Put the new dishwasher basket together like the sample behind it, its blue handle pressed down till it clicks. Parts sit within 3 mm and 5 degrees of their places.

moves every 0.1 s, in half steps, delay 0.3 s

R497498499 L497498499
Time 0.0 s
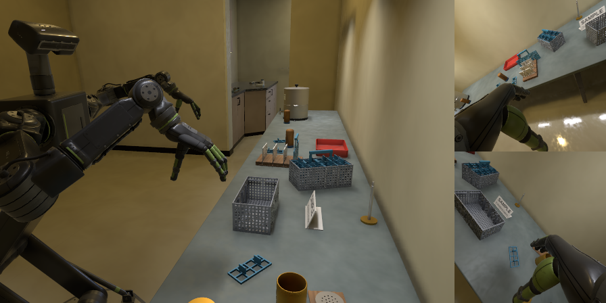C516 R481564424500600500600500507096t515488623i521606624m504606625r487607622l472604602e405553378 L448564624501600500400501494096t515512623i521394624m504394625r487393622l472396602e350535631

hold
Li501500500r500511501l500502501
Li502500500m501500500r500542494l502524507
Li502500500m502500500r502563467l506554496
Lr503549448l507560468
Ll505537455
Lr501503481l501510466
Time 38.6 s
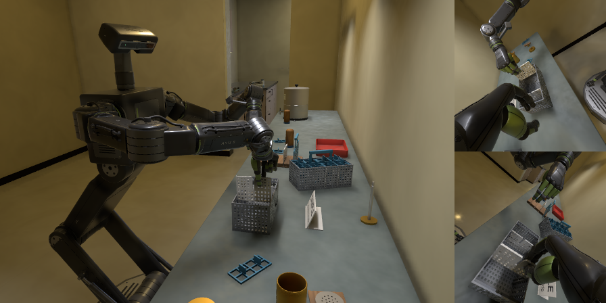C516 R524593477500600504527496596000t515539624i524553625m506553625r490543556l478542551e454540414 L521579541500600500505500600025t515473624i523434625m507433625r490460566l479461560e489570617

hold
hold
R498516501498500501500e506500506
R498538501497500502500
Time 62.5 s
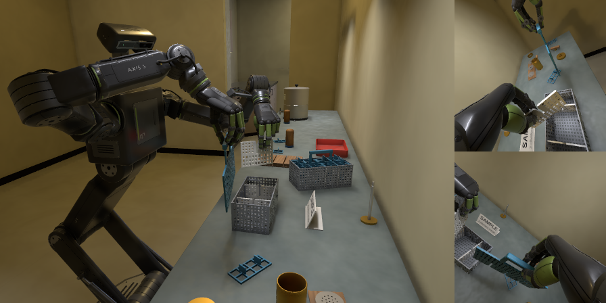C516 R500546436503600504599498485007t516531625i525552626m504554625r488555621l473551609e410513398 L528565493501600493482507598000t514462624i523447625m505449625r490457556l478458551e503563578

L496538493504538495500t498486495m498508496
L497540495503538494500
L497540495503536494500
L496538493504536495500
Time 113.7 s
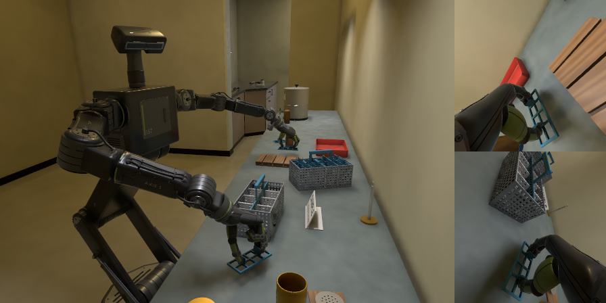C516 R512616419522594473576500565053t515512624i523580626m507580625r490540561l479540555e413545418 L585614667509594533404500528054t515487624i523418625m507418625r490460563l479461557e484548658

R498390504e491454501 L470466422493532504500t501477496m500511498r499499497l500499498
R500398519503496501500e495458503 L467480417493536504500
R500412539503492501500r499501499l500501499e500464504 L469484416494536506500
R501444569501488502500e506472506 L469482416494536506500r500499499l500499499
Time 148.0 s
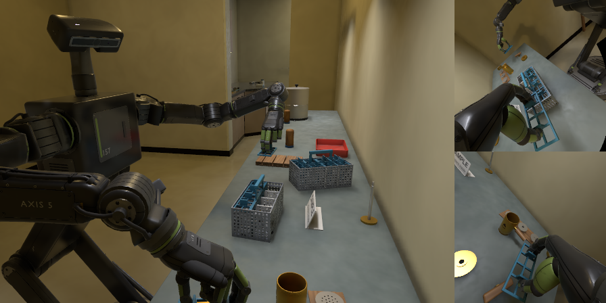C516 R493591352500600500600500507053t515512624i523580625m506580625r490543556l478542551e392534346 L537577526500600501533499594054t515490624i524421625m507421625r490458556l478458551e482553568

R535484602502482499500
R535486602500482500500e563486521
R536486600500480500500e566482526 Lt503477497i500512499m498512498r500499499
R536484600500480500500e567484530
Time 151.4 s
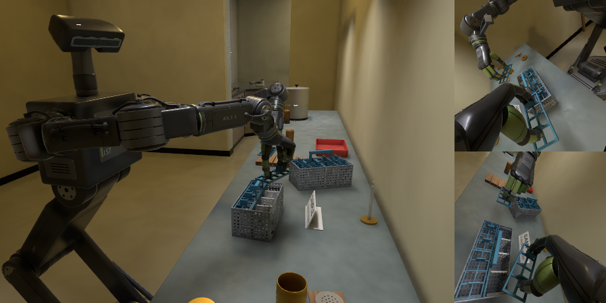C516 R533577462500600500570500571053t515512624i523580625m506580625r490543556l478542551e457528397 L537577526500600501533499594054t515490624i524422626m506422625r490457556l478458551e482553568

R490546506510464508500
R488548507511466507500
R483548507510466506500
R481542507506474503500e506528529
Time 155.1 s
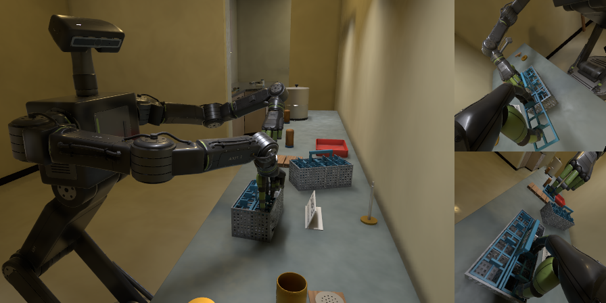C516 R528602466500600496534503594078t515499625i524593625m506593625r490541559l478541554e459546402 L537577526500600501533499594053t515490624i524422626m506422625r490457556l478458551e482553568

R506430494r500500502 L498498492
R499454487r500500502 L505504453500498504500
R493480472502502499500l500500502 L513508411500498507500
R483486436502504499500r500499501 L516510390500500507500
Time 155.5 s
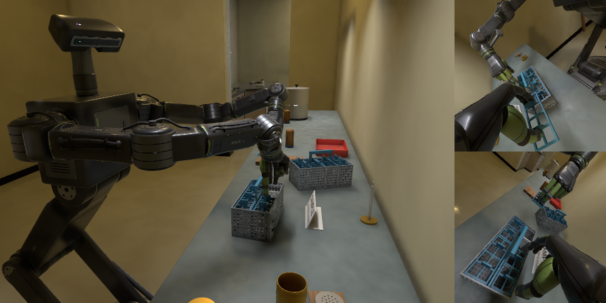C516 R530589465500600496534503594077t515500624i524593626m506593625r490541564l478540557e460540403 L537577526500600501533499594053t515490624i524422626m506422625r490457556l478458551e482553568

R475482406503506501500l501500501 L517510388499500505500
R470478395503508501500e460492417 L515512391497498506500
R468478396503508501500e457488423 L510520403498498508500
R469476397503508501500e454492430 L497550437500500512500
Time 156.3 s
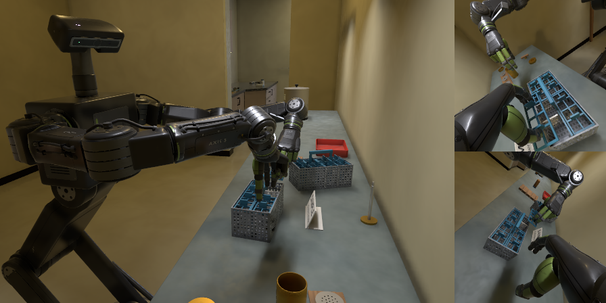C516 R522579432500600500542500591077t515500625i524593626m506593626r490540566l479539559e448535378 L542588490486599500532505595053t515490624i524422626m506422625r490457556l478458551e491553540

hold
R497498499500500500500 L497498502
hold
hold
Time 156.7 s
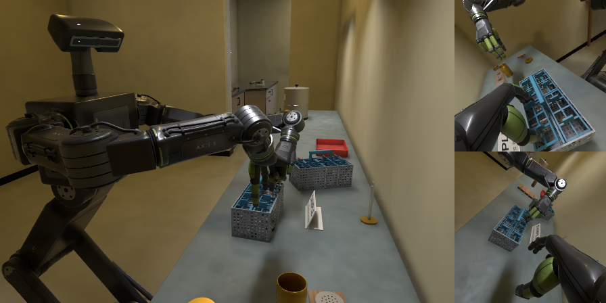C516 R520578423500600500543500590077t515500625i524593626m506593626r490540566l479539559e443535371 L537596490482598500532506595053t515490624i524422626m506422625r490457556l478458551e490560541

L495498499501502497500
L493502500500502496500
L495508499
L497512499
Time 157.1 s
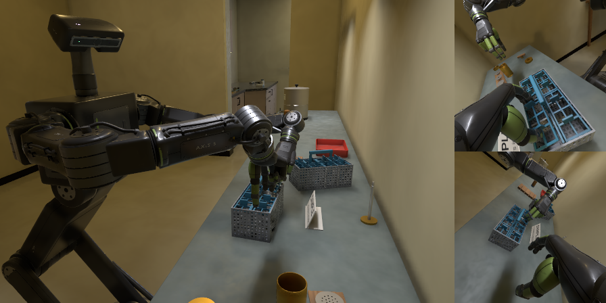C516 R520578423500600500543500590077t515500625i524593626m506593626r490540566l479539559e442535371 L537596490482598500532506595053t515490624i524422626m506422625r490457556l478458551e490560541

L502508503
L506502506499500498500
L502502503497500490500
L495506503496498481500
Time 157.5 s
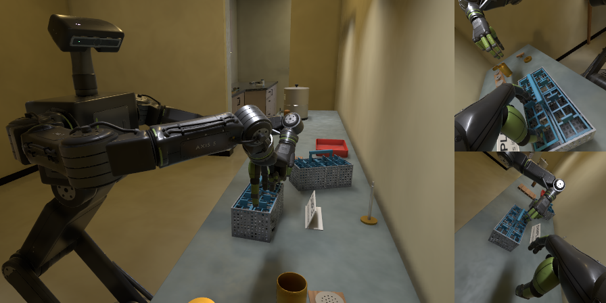C516 R520578423500600500543500590077t515500625i524593626m506593626r490540566l479539559e443535371 L537598490484599500533505594053t515490624i524422626m506422625r490457556l478458551e489561542

L490510503498498480500
L492510502501500483500
L495508499505500488500
L495508499507500491500
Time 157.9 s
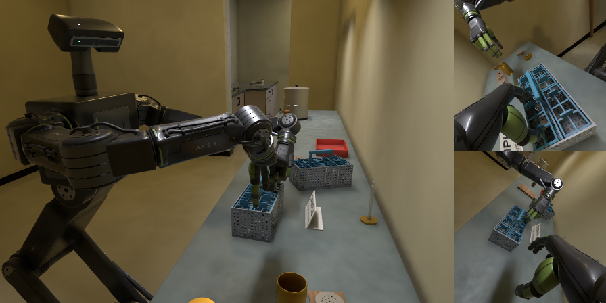C516 R520578423500600500543500590077t515500625i524593626m506593626r490540566l479539559e443535371 L538600491492600498533504594053t515490624i524422626m506422625r490457556l478458551e488564546

hold
hold
L497502499t501482498i499509499m500508498
Lt500494500i500503500m500503500
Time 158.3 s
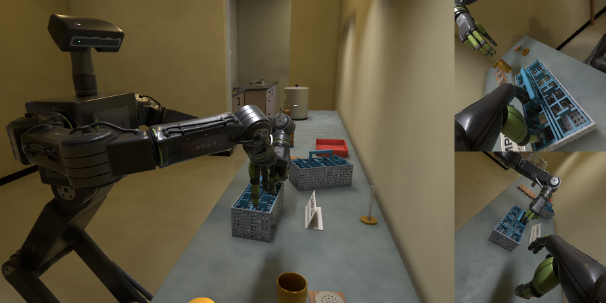C516 R520578423500600500543500590077t515500625i524593626m506593626r490540566l479539559e443535371 L537602490501600501533499594053t515490624i524422626m506421625r490457556l478458551e486566550

Lt500501500i500499500m500499500
Lt500503500i500497500m500497500
L498500501t500504500i500495500m500495500
L500494500t500511500i500485500m500486500r500502504l501502502
L500488500t500512500i500488500m500489500l500501503
L501476497t500505500r500502507l501502505
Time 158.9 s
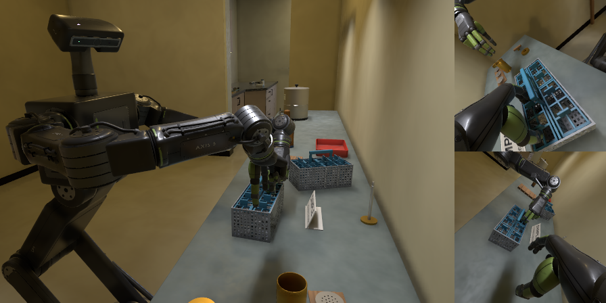C516 R520578423500600500543500590077t515500625i524593626m506593626r490540566l479539559e443535371 L537602490501600501533499594059t515493624i524419626m506419625r490457556l478458551e485566550

L507456496t500498500i500499500r500500504l500501503e513470490
L510438494r500500502
L511428496r500500502l500500502
L508430498t500499500
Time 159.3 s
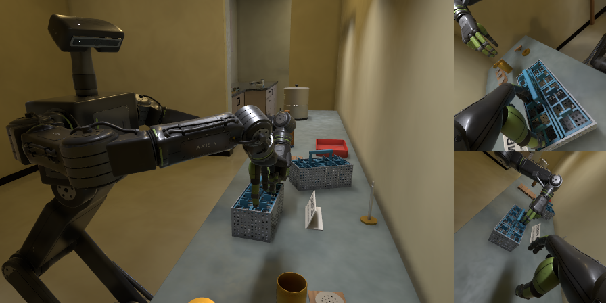C516 R520578423500600500543500590077t515500625i524593626m506593626r490540566l479539559e443535371 L538600490501600501533499594081t515503624i524407626m506408625r490459560l478460554e486565550

L507452512500498500500t500499500r500500502
L508478533500494500500r500500502l500500502
L515488565500490500500
L523484593498486501500l501500501
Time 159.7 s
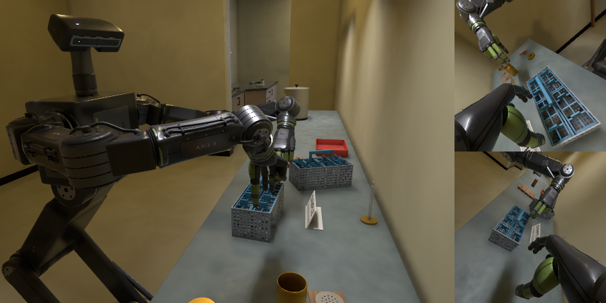C516 R520578423500600500543500590077t515500625i524593626m506593626r490540566l479539559e443535371 L541586490501600501533498594078t515500624i524407626m506407625r490459564l478461557e489557547

L526480603498484501500
L526482603500484500500
L526482603499484498500
L525482597499486498500
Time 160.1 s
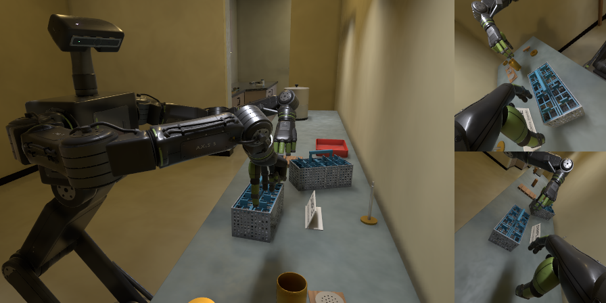C516 R520578423500600500543500590077t515500625i524593626m506593626r490540566l479539559e443535371 L545582506500600501524499597077t515499624i524407626m506407625r490459566l479461559e488554553

L517486576500488500500
L510490548500492500500
L503494524
hold
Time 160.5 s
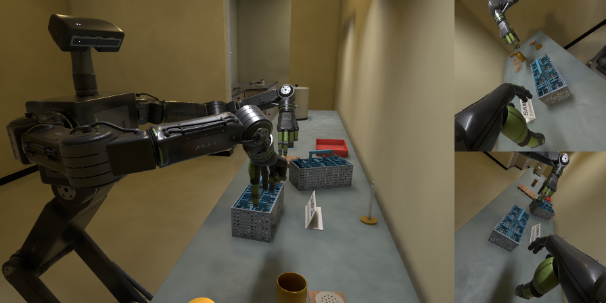C516 R520578423500600500543500590077t515500625i524593626m506593626r490540566l479539559e443535371 L552578528500600499513501599077t515499624i524407626m506407625r490459566l479461559e487549559

hold
hold
hold
hold
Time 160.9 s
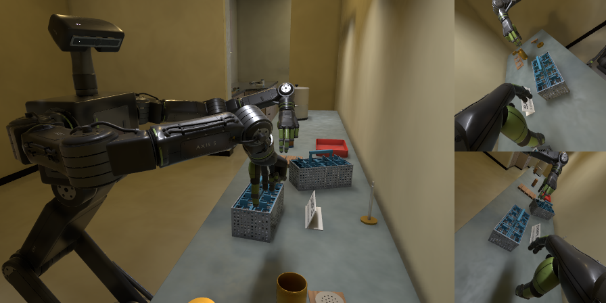C516 R520578423500600500543500590077t515500625i524593626m506593626r490540566l479539559e443535371 L553578532500600499511501599077t515499624i524407626m506407625r490459566l479461559e487547560

hold
hold
hold
hold
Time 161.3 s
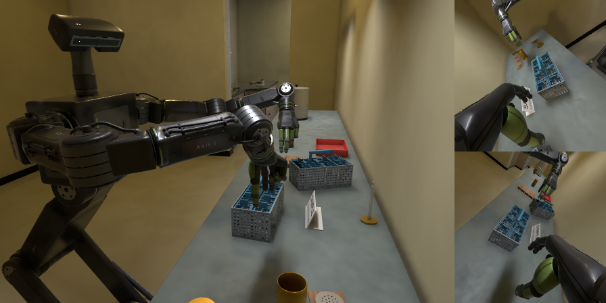C516 R520578423500600500543500590077t515500625i524593626m506593626r490540566l479539559e443535371 L553578532500600499511500599077t515499624i524407626m506407625r490459566l479461559e487547560

hold
hold
hold
hold
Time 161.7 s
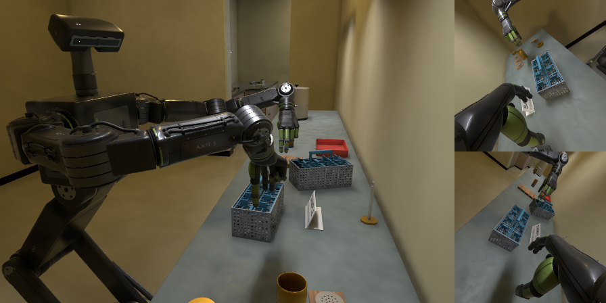C516 R520578423500600500543500590077t515500625i524593626m506593626r490540566l479539559e443535371 L553578532500600500511500599077t515499624i524407626m506407625r490459566l479461559e487547560

done
